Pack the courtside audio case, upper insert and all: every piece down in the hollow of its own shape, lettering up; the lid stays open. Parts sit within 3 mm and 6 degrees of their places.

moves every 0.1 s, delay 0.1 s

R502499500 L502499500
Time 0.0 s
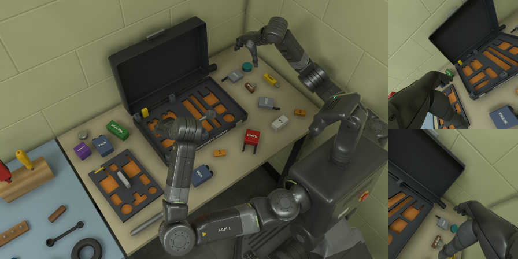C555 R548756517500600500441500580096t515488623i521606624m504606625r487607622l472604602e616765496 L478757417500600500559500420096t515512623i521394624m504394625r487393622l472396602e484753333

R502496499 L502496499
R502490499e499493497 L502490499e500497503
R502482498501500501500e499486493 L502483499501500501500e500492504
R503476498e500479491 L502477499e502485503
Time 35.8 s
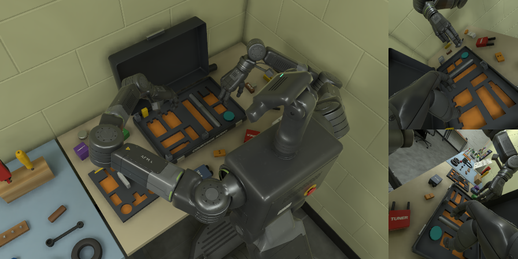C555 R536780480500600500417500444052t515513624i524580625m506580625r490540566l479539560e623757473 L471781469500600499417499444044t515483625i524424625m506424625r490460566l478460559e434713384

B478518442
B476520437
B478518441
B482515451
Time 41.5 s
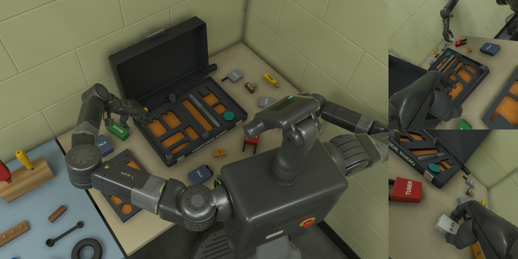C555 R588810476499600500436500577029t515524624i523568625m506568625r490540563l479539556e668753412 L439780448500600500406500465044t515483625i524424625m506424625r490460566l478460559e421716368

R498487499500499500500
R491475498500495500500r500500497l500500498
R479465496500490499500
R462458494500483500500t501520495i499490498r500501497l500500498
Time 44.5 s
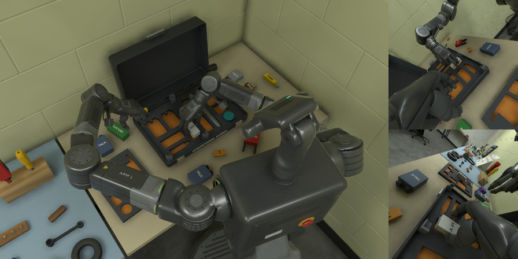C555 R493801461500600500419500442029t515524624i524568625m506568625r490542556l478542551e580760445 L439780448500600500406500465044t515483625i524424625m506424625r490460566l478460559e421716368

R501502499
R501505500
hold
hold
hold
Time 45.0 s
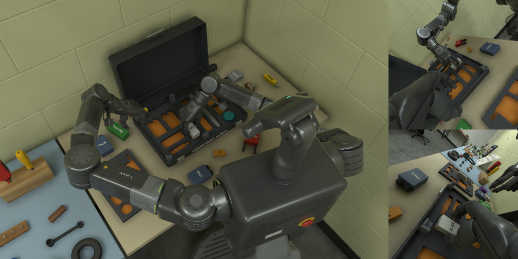C555 R493803461500600500419500442029t515524624i524568625m506568625r490542556l478542551e579760444 L439780448500600500406500465044t515483625i524424625m506424625r490460566l478460559e421716368

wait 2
R502500499
R501502499
R501504499
R501504499
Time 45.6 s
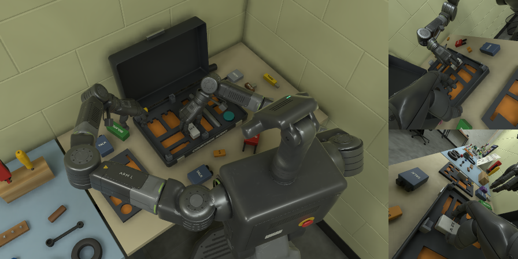C555 R493804461500600500419500442029t515524624i524568625m506568625r490542556l478542551e579761444 L439780448500600500406500465044t515483625i524424625m506424625r490460566l478460559e421716368

R501504500
R501504500
R501504499
R502504499
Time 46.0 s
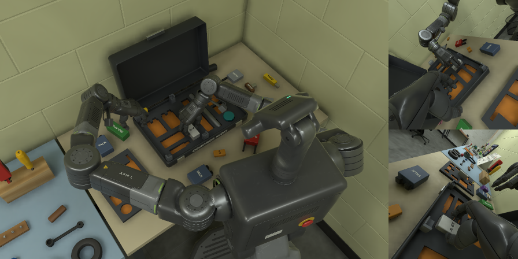C555 R493806461500600500419501442029t515524624i524568625m506568625r490542556l478542551e579761444 L439780448500600500406500465044t515483625i524424625m506424625r490460566l478460559e421716368

R502503499
hold
hold
R501500499t502516496i499493498m499492498
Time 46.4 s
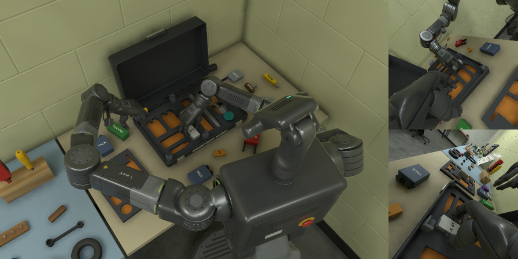C555 R493807461500600500419500442029t515524624i524568625m506568625r490542556l478542551e579762443 L439780448500600500406500465044t515483625i524424625m506424625r490460566l478460559e421716368

Rt501505499i500498499m500497499
Rt500499500i500501500m500501500
Rt500499500i500501500
R501499500t500498500i500502500m500502500
R501497500t500498500i500503500m500503500
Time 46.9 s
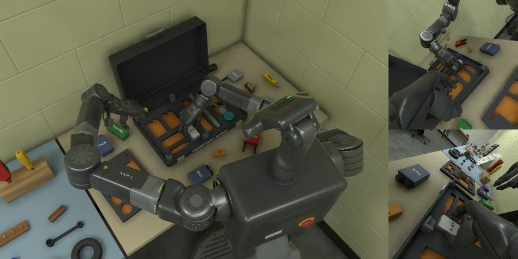C555 R493807461500600500419500442032t515522624i524569625m506569625r490542556l478542551e579762443 L439780448500600500406500465044t515483625i524424625m506424625r490460566l478460559e421716368

R501492500t500496500i500505500m500505500r500499501l500499501
R501487499t500498500r501497503
R502487499r500499506l501498505
R502490499r500499505l501499504
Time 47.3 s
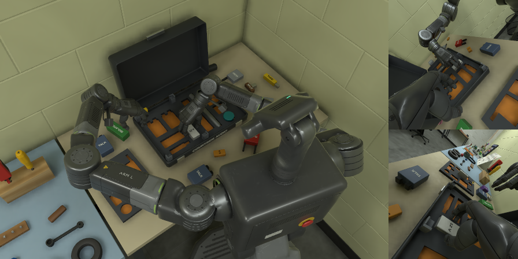C555 R493804461500600500419500442040t515519624i524574625m506574625r490540558l478541552e579761444 L439780448500600500406500465044t515483625i524424625m506424625r490460566l478460559e421716368

R502494500l501498504
Rr500500502l501499503
Rr500500502
Rr500500502l500500502
Rr500500502
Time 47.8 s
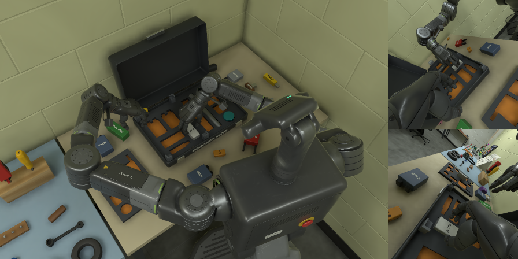C555 R493803461500600500419500442040t515519624i524574625m506574625r490540564l479539558e580760444 L439780448500600500406500465044t515483625i524424625m506424625r490460566l478460559e421716368

R503495499t500495500i500506500m500506500r500500502l500500501
R506489499500499500500t500489500i500511500m500512500l500501501
R517483498500495500500t500484500i500516500m500516500
R533477497500490500500t500484500i500515500m500515500
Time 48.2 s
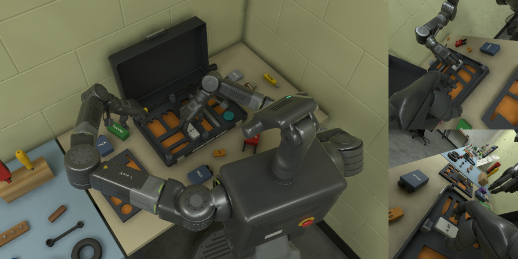C555 R496799461501600500420501439062t515509625i524585625m506586625r490540566l478539559e582760446 L439780448500600500406500465044t515483625i524424625m506424625r490460566l478460559e421716368

R549478496500485500500
R562484495499482500500
R568491494499480500500
R570496493499479500500
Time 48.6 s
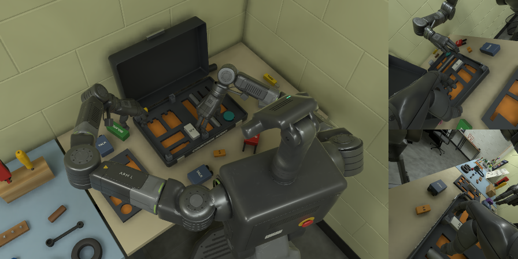C555 R518792460500600501437500423082t514498624i524595625m506595625r490540566l478539559e598760448 L439780448500600500406500465044t515483625i524424625m506424625r490460566l478460559e421716368

R570502493499478500500
R570509494499478499500e548499497
R564518494499480499500e547493497
R554526495499484499500e540495495
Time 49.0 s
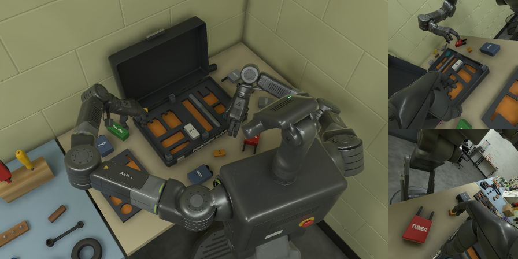C555 R546796457500600500462500407082t515498624i524595625m506595625r490540566l478539559e618760447 L439780448500600500406500465044t515483625i524424625m506424625r490460566l478460559e421717368

R538527496499488500500
R521523497
R509514499500497500500
R503506499
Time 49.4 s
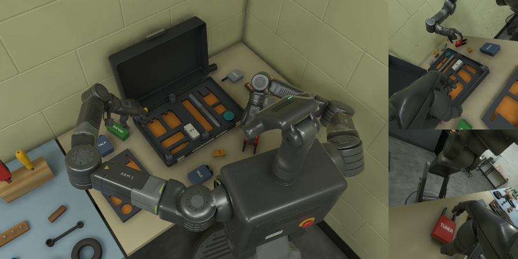C555 R556805456499600500473499404082t515498624i524595625m506595625r490540566l478539559e626761444 L439780448500600500406500465044t515483625i524424625m506424625r490460566l478460559e421717368

hold
hold
hold
R501504500500499499500t500505500i500494500m500495500
R501509500500498499500
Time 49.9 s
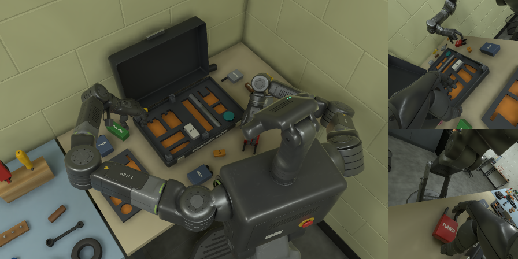C555 R556806456500600500474500404079t515499624i524593625m506594625r490540566l478539559e625761444 L439780448500600500406500465044t515483625i524424625m506424625r490460566l478460559e421717368

R501511500t500505500i500495500m500495500
R501508500501499500500t500504500i500494500m500495500
R501504500t500504500i500494500m500495500
Rt500504500i500495500m500495500
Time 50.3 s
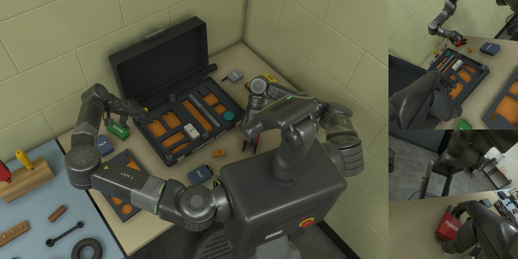C555 R556810457501600500475501403065t515505624i524585625m506587625r490540566l478539559e625762444 L439780448500600500406500465044t515483625i524424625m506424625r490460566l478460559e421717368

Rt500504500i500495500m500495500
Rt500504500i500501500m500495500
Rt500504500i500501500m500495500
Rt500499500m500499500
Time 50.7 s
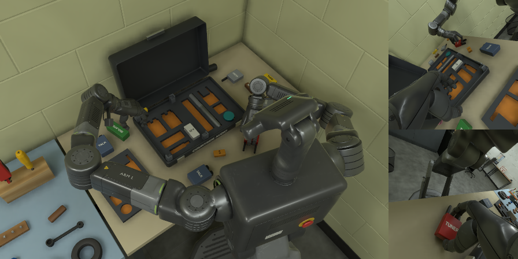C555 R556810457501600500475501403059t515509624i524584625m506582625r490540566l478539559e625762444 L439780448500600500406500465044t515483625i524424625m506424625r490460566l478460559e421717368

Rt500507500i500495500m500497499r500500499
Rt501515499i499491500m500493499r500500497l501500497
Rt501521498i499489499m500490498
Rr500500497
Rt501521497i499489499m500489498r500500497l501500498
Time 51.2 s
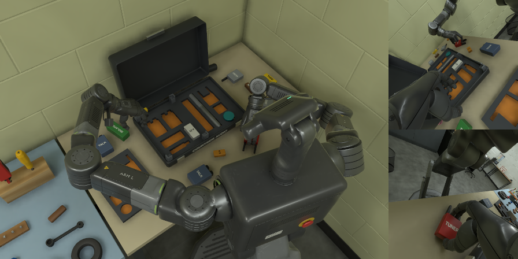C555 R556810457501600500475501403055t515511625i523581625m506581625r490540563l479539557e625762444 L439780448500600500406500465044t515483625i524424625m506424625r490460566l478460559e421717368

R500496499l500500498
R500489500500502500500r500500497l500500498
R496479505500508500500l500500498
R490471513500517500500r500501497l500501498
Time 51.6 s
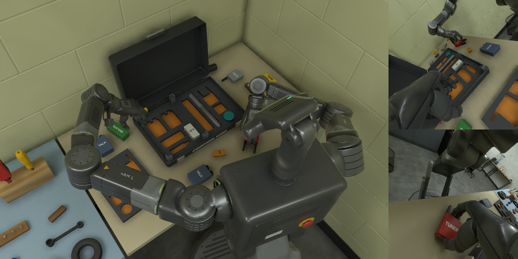C555 R556807457501600500473500404054t515511624i523581625m507581625r490540560l479540554e625761445 L439780448500600500406500465044t515483625i524424625m506424625r490460566l478460559e421717368

R482471522500528501500
R475477530500539501500
R471485536500546500500r500501498l500501498
R470493538500549500500
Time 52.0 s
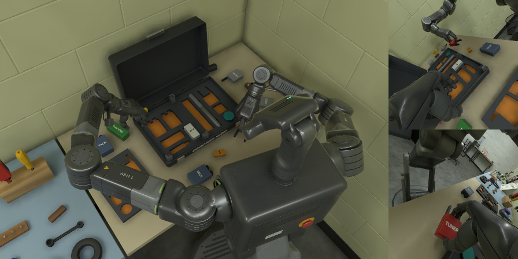C555 R548798467501600500435500424054t515511624i523581625m507581625r490541558l478541553e623759446 L439780448500600500406500465044t515483625i524424625m506424625r490460566l478460559e421717368

R469497539500550501500
R469499538501550501500i500489499r499502499e493501501
R468499538501551500500
R468499539501551500500
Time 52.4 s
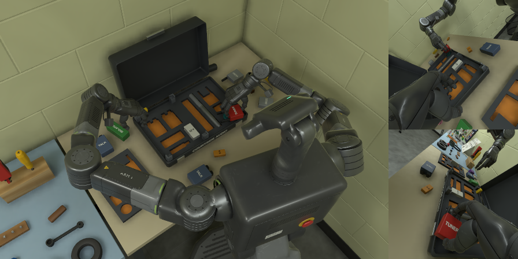C555 R535797483501600499401500485054t515511624i524581625m507581625r490542556l478541551e620760447 L439780448500600500406500465044t515483625i524424625m506424625r490460566l478460559e421717368

R468499538501551500500
R469499538502550500500
R470500536502547500500
R474504532502541500500
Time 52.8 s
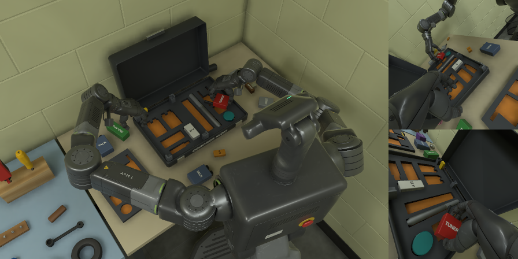C555 R521797499500600498415501553054t515511624i524581625m507581625r490543556l478541551e607760449 L439780448500600500406500465044t515483625i524424625m506424625r490460566l478460559e421717368

R481507523502531500500
R490508512502518500500
R497506505501508500500
R501502501501503500500
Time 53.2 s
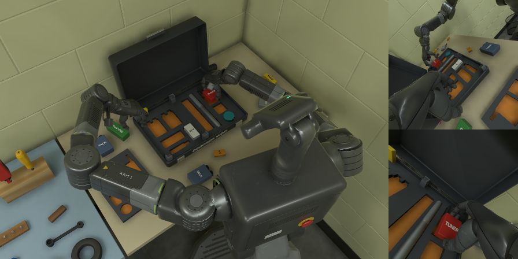C555 R514800507500600499440500580054t515511624i524581625m507581625r490543556l478541551e597761448 L439780448500600500406500465044t515483625i524424625m506424625r490460566l478460559e421717368

hold
hold
hold
R501503499
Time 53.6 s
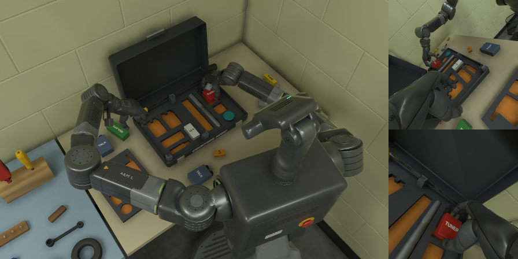C555 R514801508500600500442500581054t515511624i524581625m507581625r490543556l478541551e597761448 L439780448500600500406500465044t515483625i524424625m506424625r490460566l478460559e421717368

R501506499500501500500
R501505499
hold
hold
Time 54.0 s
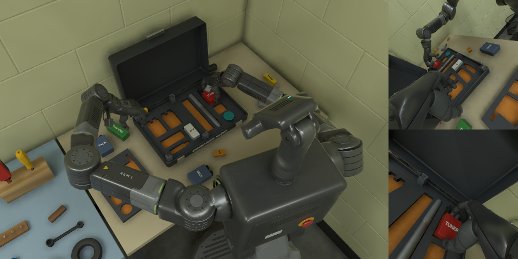C555 R514803507500600500443500582054t515511624i524581625m507581625r490543556l478541551e596762447 L439780448500600500406500465044t515483625i524424625m506424625r490460566l478460559e421717368

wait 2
R501499500
R502501500
R502503500500499500500
R502504500
R501504500t502521498m499489498
